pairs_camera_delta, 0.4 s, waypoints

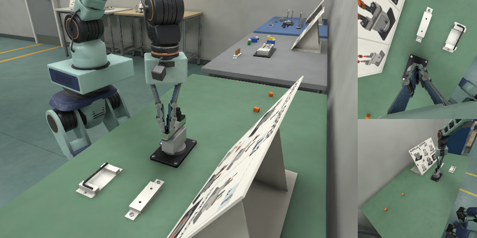R -32 13 676, -1 88 48, -99 6 -13, 9. Base. Camera 455, 0 -88 -48

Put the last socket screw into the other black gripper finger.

position x=-6 y=-2 z=+2 rotation rx=-0.2 ry=+42.6 rz=+23.1 grip=-2 | base forward=+0 left=+0 turn_left=+0.0
